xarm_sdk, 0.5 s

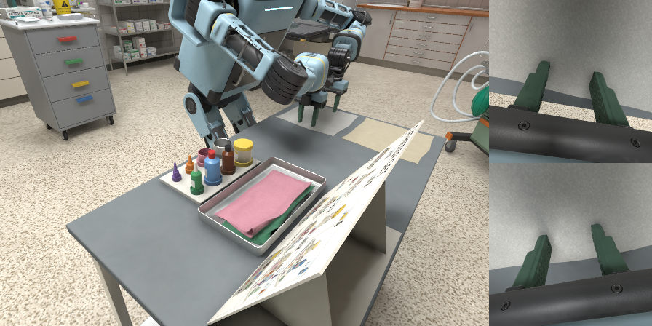R 305 35 13, 0 -1 -100, 100 0 0, 46. L 308 228 13, 0 1 -100, -100 1 0, 46. Base. Camera 743 -927 472, -51 67 -54, 78 62 3
right.set_servo_cartesian([305.2, 34.7, 13.4, 180.0, 0.7, 89.7])
right.set_gripper_position(358)
left.set_servo_cartesian([308.2, 227.5, 13.4, -180.0, 0.3, -90.5])
left.set_gripper_position(358)
base.move(0.0, 0.0, 0.0)

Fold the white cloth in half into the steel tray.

right.set_servo_cartesian([305.2, 34.7, 10.5, 180.0, 0.6, 89.5])
right.set_gripper_position(293)
left.set_servo_cartesian([308.2, 227.5, 10.3, -180.0, 0.3, -90.5])
left.set_gripper_position(280)
base.move(0.0, 0.2, 0.0)
